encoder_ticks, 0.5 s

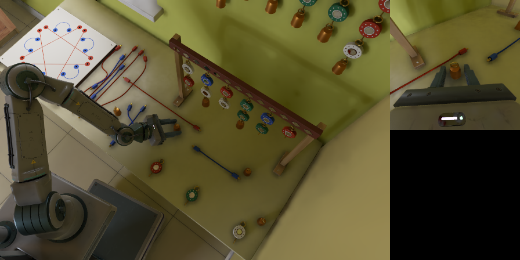R joints -35 57 -49 135 14 -39 -135, 540 -182 25, 64 -58 -50, -67 -74 1, 43. Torso joints 433. Base. Camera 189 -454 1131, 32 17 -93, 45 -90 -1
1649,2700,1491,3582,2211,1601,514,43,433,0,0,2048

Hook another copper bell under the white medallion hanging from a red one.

1650,2684,1481,3585,2195,1605,509,21,433,0,0,2048
